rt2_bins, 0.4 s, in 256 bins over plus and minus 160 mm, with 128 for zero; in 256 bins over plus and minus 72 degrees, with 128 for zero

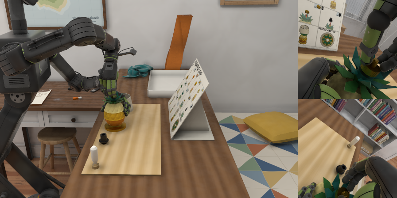R 427 -106 185, 1 1 -100, -19 -98 -1, 19, tips 17 33 122, 23 72 125, 6 63 124, -10 40 61, -21 40 55. L 428 -106 95, -22 -86 -47, -97 26 0, 92, tips 15 9 124, 21 -96 125, 5 -99 126, -12 -98 121, -28 -93 107. Base. Camera 458 -1341 650, 10 92 -38, 99 -11 -1

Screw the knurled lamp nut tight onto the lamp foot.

0 129 128 128 128 128 216 150 127 118 129 128 124 128 128 134 129 128 128 132 127 127 130 128 128 128 128 128 128 51 128 128 128 128 128 128 128 128 128 128 128 128 128 128 128 128 128 128
